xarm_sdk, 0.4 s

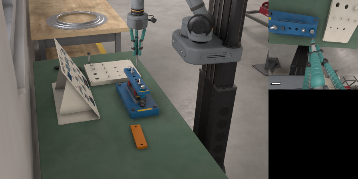R 347 -31 218, 0 0 -100, 81 -58 1, 15. Base. Camera 685 1518 879, -18 -86 -48, -98 20 1
arm.set_servo_cartesian([347.5, -30.9, 217.7, 179.6, 0.0, 54.5])
arm.set_gripper_position(103)
base.move(0.0, 0.0, 0.0)

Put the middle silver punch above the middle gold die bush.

arm.set_servo_cartesian([369.5, 64.3, 224.9, 180.2, -0.3, 54.5])
arm.set_gripper_position(66)
